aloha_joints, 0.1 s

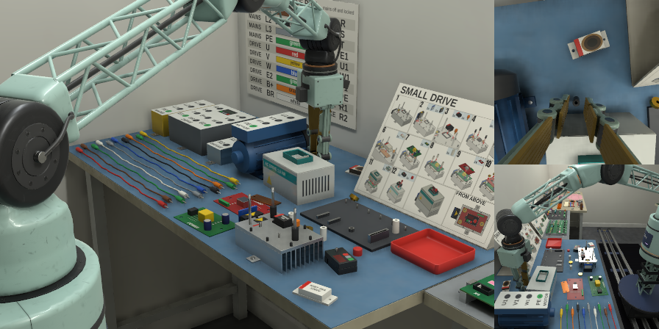R joints -26 73 45 0 63 42, 988 473 55, -1 0 -100, -28 -96 0, 31. Torso joints 191. Base. Camera -235 -977 734, 53 78 -34, 82 -57 -3
[-0.458, 1.266, 0.785, 0.001, 1.097, 0.739, 0.17, 0.191, 0.000, 0.000, 0.000]

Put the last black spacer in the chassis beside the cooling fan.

[-0.458, 1.276, 0.790, 0.000, 1.079, 0.740, 0.17, 0.191, 0.000, 0.000, 0.000]
